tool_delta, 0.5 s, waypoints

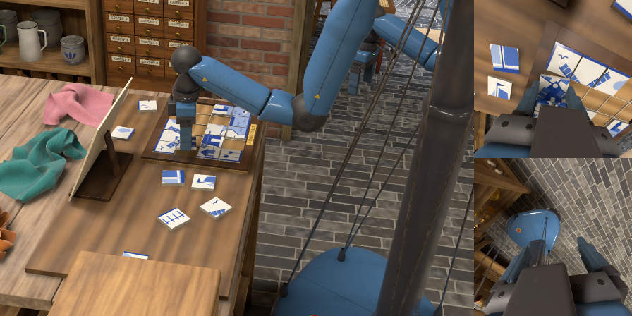R 430 922 1808, 0 100 0, 57 0 82, 94. L -88 916 1439, 0 100 0, -7 0 100, 54. Base. Camera 983, 3 56 83, 100 -5 0

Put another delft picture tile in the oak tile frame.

R500500500 L483554506499500524490 B500500500
